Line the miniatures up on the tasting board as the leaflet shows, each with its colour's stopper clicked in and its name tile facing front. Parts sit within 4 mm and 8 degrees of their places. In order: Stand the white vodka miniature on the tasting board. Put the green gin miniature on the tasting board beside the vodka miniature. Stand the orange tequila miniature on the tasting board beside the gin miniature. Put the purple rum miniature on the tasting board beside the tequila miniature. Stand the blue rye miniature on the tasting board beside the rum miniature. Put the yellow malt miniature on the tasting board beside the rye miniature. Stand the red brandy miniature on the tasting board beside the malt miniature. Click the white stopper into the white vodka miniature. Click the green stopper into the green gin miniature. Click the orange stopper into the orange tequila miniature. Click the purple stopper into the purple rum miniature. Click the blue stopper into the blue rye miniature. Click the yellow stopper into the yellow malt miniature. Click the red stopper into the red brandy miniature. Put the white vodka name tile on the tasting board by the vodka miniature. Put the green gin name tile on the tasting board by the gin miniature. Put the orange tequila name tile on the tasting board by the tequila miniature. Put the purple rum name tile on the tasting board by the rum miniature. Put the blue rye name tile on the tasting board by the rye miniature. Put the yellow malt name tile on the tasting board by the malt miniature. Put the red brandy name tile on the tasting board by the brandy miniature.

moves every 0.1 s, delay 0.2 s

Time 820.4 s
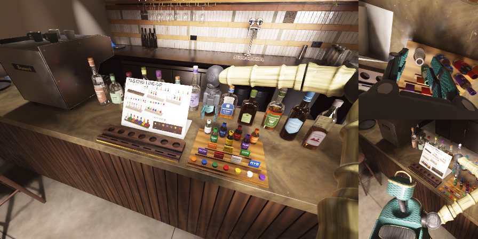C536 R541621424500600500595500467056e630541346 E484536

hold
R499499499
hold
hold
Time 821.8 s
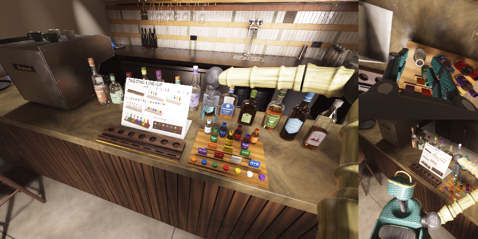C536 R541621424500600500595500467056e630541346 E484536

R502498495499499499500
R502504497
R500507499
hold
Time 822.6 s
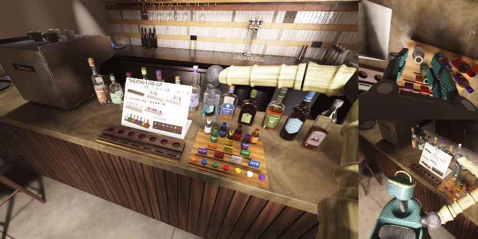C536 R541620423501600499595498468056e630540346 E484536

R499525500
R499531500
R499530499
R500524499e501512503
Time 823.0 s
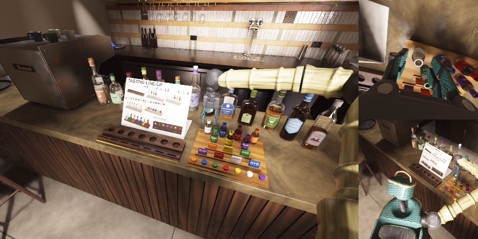C536 R541627423501600498595498467056e629543347 E484536

R500516499
R500510500
R499503500
hold
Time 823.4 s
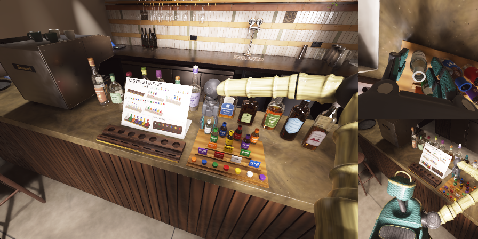C536 R541637423501600498595498467056e629547349 E484536

R499499499500500500468
hold
hold
hold
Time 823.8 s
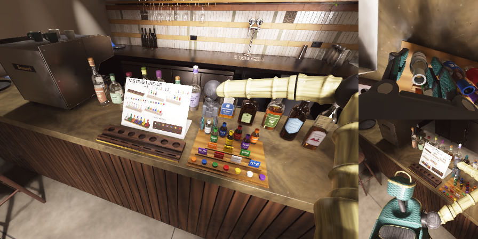C536 R541637423501600498595498467036e629547349 E484536

hold
hold
R499492499
R497482498
R487470493
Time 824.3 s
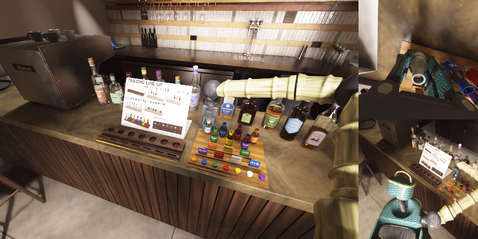C536 R541636423501600498595498467036e629547348 E484536

R474465487
R461474481
R453488477500500500500
R451498476
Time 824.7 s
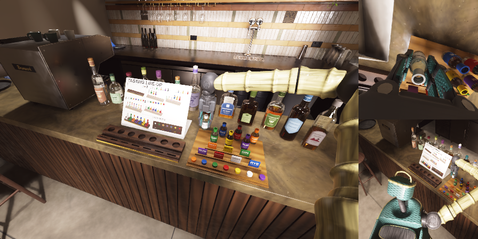C536 R531624418501600499595498467036e625540349 E484536

R450499477
R448499480
R446499483
R445499489500500501500
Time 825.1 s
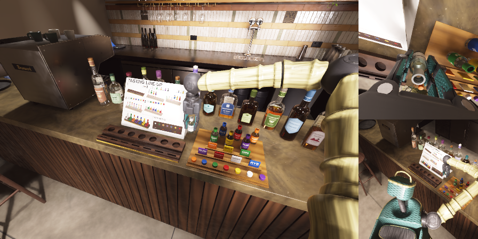C536 R510624408502600499594498467036e613536355 E484536

R445499494e459498518
R445499499
R446500503
R445499508
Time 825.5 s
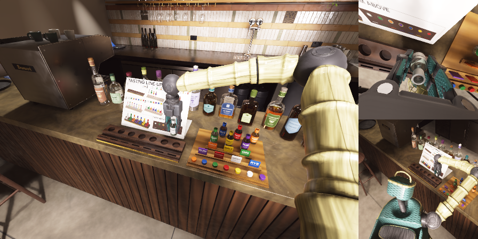C536 R487624405501600499594498467036e594534363 E484536

R446499511
R447499513501500501500
R447499515
R447500515
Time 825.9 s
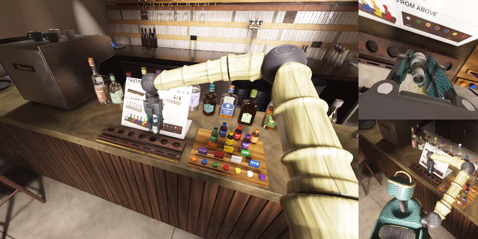C536 R464624410501600499594499467036e572534369 E484536

R447500515
R447499515
R447499515
R448499515
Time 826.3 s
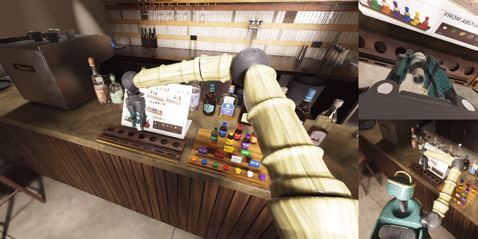C536 R438624417501600499595499467036e549538372 E484536

R448499515
R448499515
R449500515
R454500514
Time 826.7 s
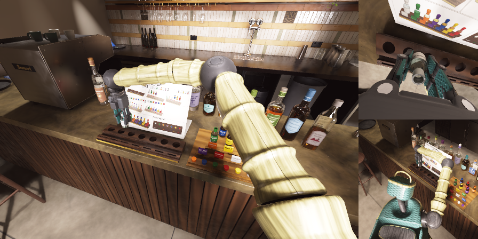C536 R418623422501600499595499467036e525544371 E484536

R461501511
R473505508
R483509506
R493510504
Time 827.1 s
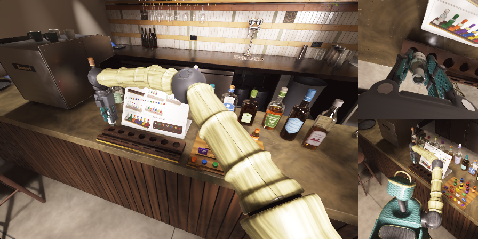C536 R400625427501600499595499467036e505552367 E484536

R499508502
R501503501
hold
hold
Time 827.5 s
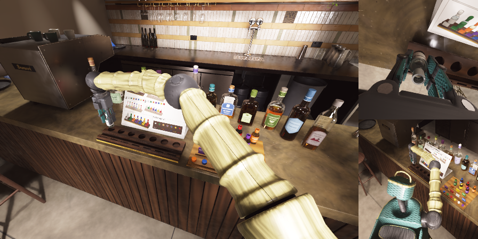C536 R399628427500600500595500467036e502555366 E484536

hold
hold
R501499500
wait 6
R500500499
R500502498
R500503497
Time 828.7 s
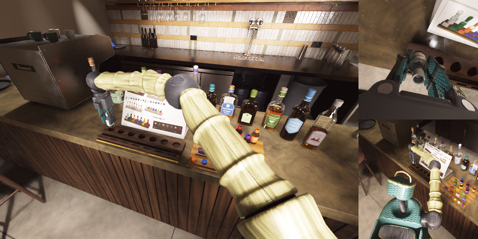C536 R399628427500600500595500467036e502555367 E484536

R500503496500499500500
R500503496
R500504498
R500505500
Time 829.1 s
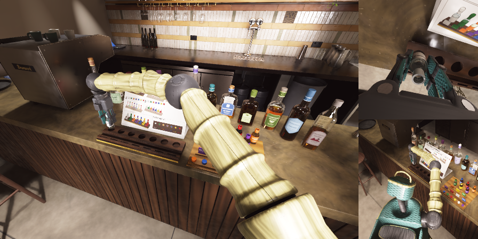C536 R399630426500600500595500468036e503555367 E484536

R500505500
R500505499
R501505499
R501505500
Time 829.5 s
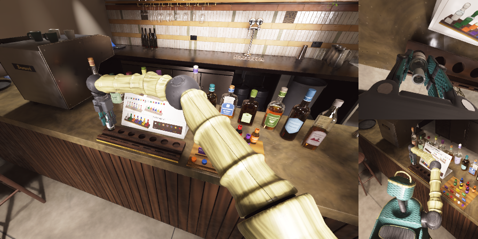C536 R399632426500600500595500468036e503556367 E484536

R500505500
R500505500
R500504500
R500503500
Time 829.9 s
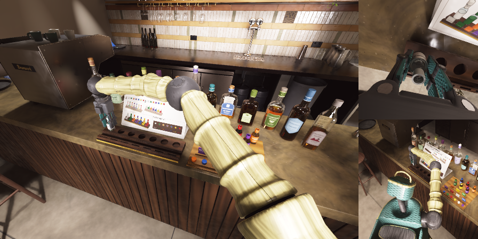C536 R399635426500600500595500468036e503558367 E484536

hold
hold
R500500499500500500516
hold
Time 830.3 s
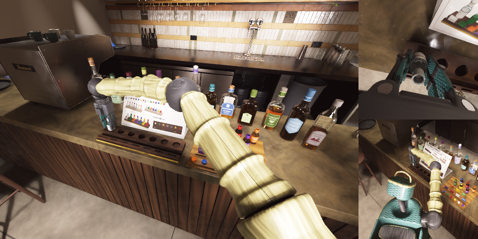C536 R399636426500600500595500468036e503558367 E484536

hold
hold
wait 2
R500491500
R500480500
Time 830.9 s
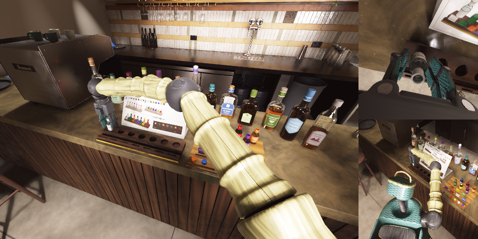C536 R399636426500600500595500468052e503558367 E484536

R501463499
R504453498500500500504e505471496
R515451495e519465499
R526457490
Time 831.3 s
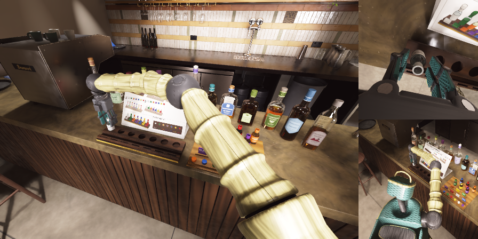C536 R400622426500600500595500468055e504550366 E484536

R539471486
R548485483
R552496482
R553501483
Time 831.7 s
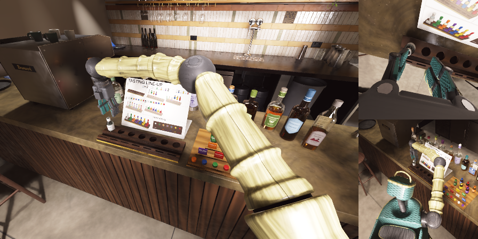C536 R412609421500600501595500468056e524537369 E484536

R554504485
R554503488
R555503490
R555503492
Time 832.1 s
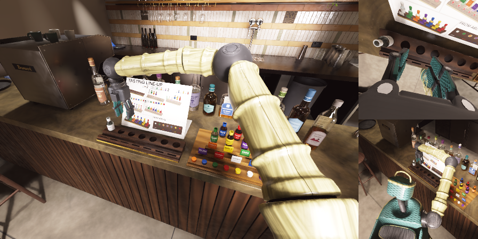C536 R435610415500600501595500468056e549532370 E484536

R556504494
R556504495
R556504496
R556503496
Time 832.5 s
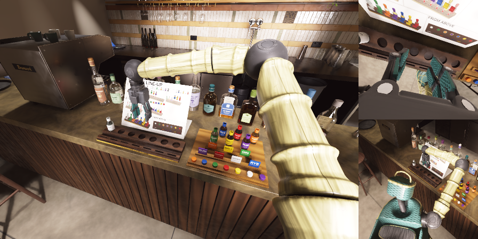C536 R462611411500600500595500468056e572530368 E484536

R556504495
R556504495
R555503496
R555503496
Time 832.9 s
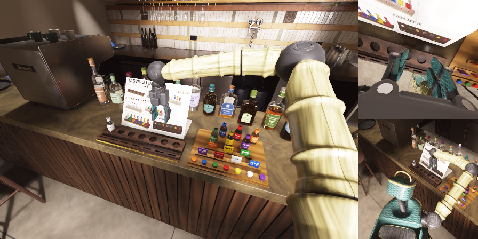C536 R483612410500600500595500468056e595531362 E484536

R556504495
R556503495
R555503495
R555503496499501498500
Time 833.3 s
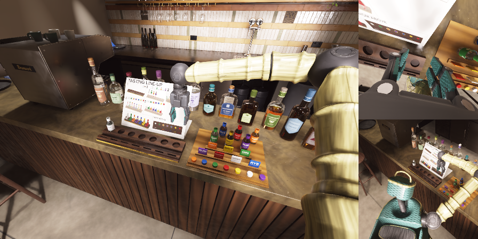C536 R507613408500600500595500468056e615535354 E484536

R554503496
R552503496500500499500
R548502496
R542502496
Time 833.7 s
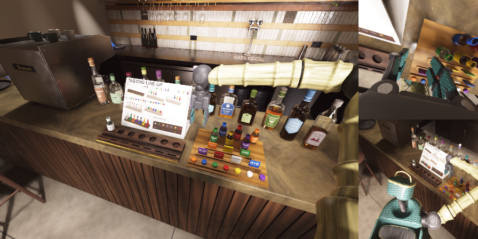C536 R530615406501600499595499467056e633539342 E484536

R530507497
R518510499
R508510500
R502508500
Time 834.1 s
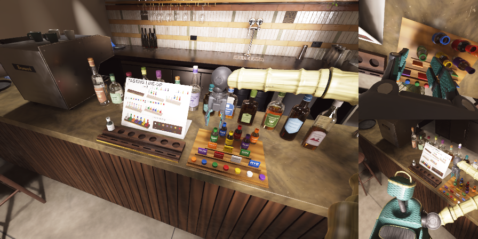C536 R546617405500600499595499468056e643544335 E484536

R499504499
R499501499
hold
hold
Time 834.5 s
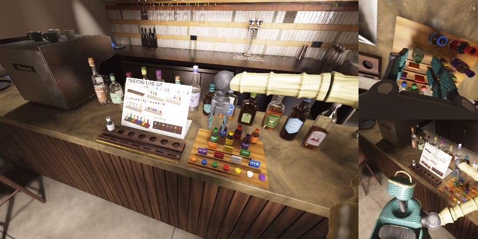C536 R547620405501600499595499468056e643545335 E484536

hold
hold
R498499499
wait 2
R499500500
hold
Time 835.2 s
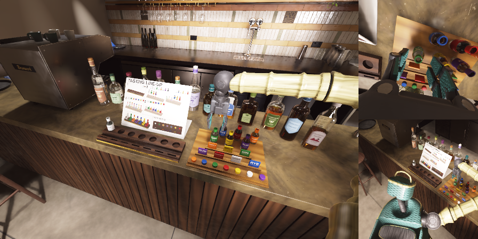C536 R547620405501600499595499468056e643545335 E484536

R500501500
R500506500
R500514500
R499525500
R499532500
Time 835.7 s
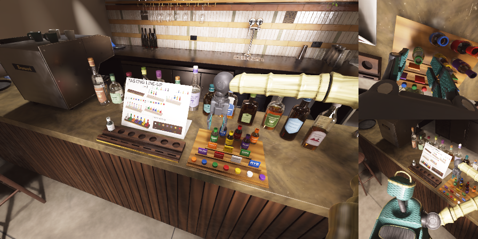C536 R547623405501600499595499468056e643546336 E484536

R499530500
R500524499500500500500
R500516499
R499509499
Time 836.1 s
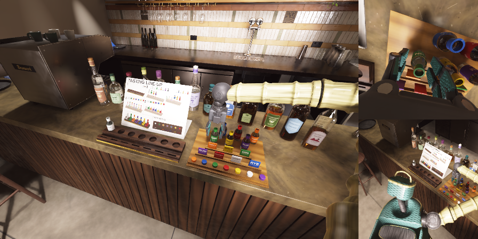C536 R547636405501600499595498468056e642549338 E484536

hold
hold
R500499500500500500468
hold
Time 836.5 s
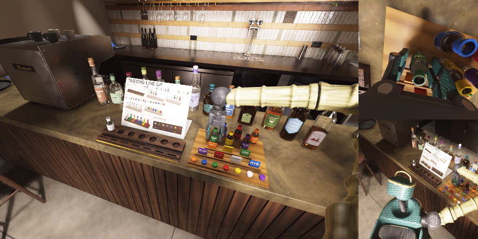C536 R547638405501600499595499468056e642550338 E484536

hold
hold
hold
hold
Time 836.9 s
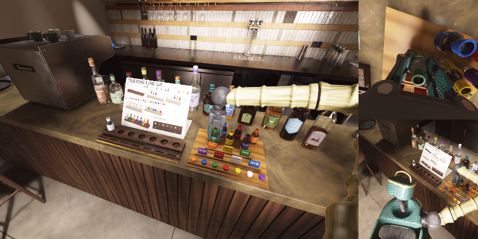C536 R547638405501600499595499468035e642550338 E484536

R498491500
R494481500
R479475502
R462476504
R449485506
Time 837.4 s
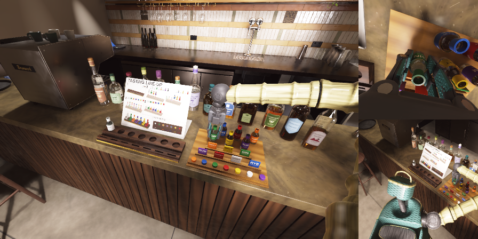C536 R541630406501600499595499468035e639547339 E484536

R444494506e460489529
R443498506
R443499506
R443498507
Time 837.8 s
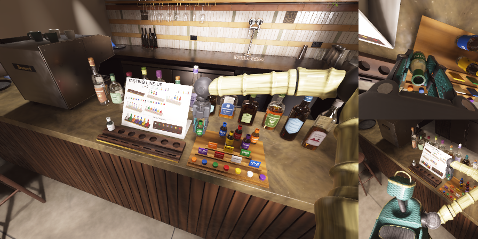C536 R521628408502600498595498468035e622541351 E484536

R443499506
R443498506
R443498506
R443499507501500501500
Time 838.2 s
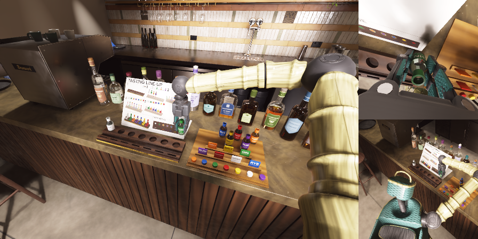C536 R497627411502600499595498468035e601537362 E484536

R443499507
R443498507
R444499506
R444498506
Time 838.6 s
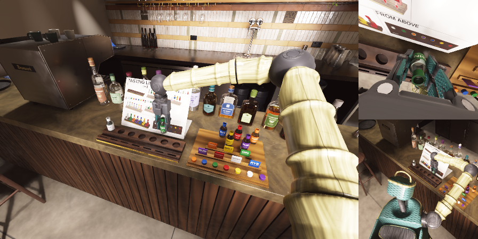C536 R472627414502600499595498468035e579537369 E484536

R443498507
R443499507
R443499507
R444499507
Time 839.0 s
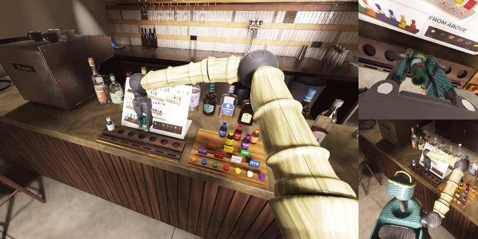C536 R448626416502600499595498468035e555539373 E484536

R446498507
R451499506
R457500506
R469504505
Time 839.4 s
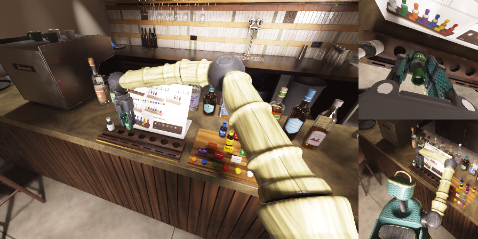C536 R423626419501600499595498468035e533543373 E484536

R480509503
R491510502
R498508501
R501504500
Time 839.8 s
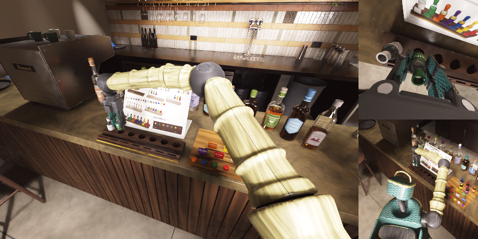C536 R415629420501600500595499468035e522547371 E484536

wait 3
R500500500
hold
R501500500
R501500500
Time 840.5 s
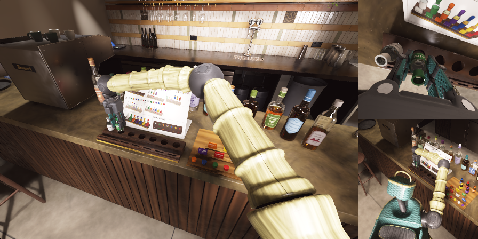C536 R415630421501600500595499468035e522548372 E484536

hold
hold
R500501499
R500502499
R501504500
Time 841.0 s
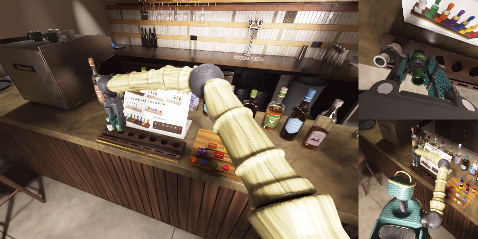C536 R415631421501600500595499468035e522548372 E484536

R500505500
R500505500
R500505500
R500504500
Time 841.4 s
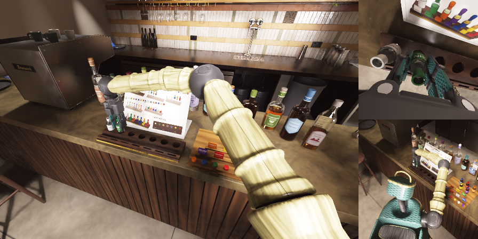C536 R415633421501600500595499468035e522549372 E484536

R500505499
R500504499
R500504500
R500503500
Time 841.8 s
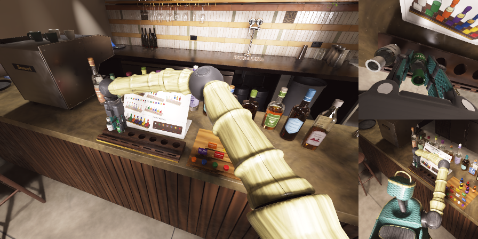C536 R416635420501600500595499468035e522551372 E484536

hold
hold
hold
R500500500500500500517
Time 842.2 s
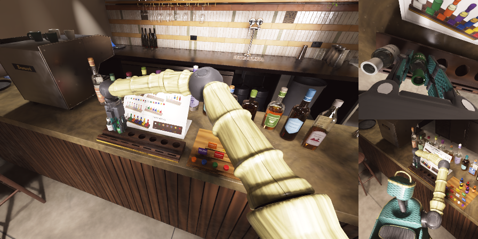C536 R416636420501600500595499468035e522551372 E484536

hold
hold
hold
hold
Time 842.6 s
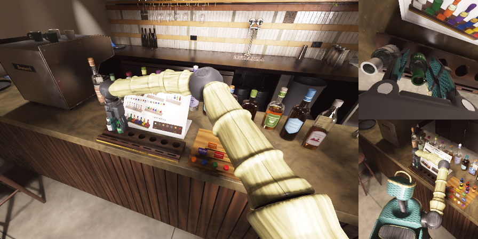C536 R416636421501600500595499468053e522551372 E484536

hold
R500490500
R500479499
R503464499
R508454499
R517450498
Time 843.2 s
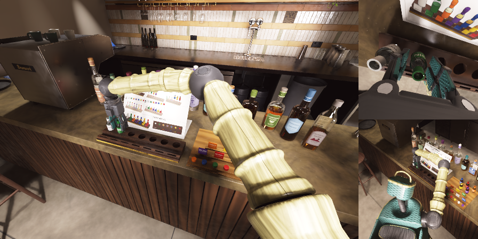C536 R416628420501600500595499468052e524547372 E484536

R527454497
R539465496
R548476495499499500504
R553488495
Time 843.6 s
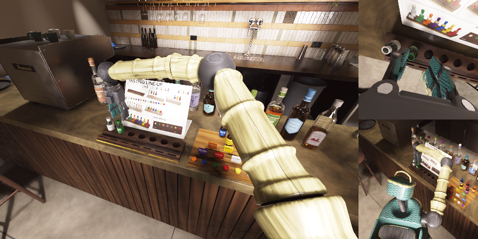C536 R425611420501600500595499468052e536536371 E484536

R555496495e553488497
R555502495e553492496
R555503494
R556504494
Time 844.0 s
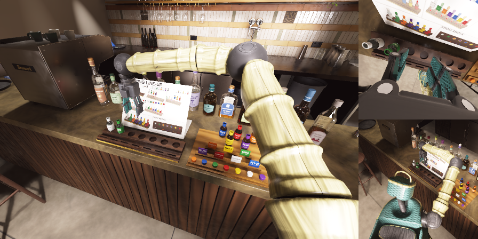C536 R450606417500600500595500469056e559531370 E484536

R556504495
R556504495
R556504494
R556504494
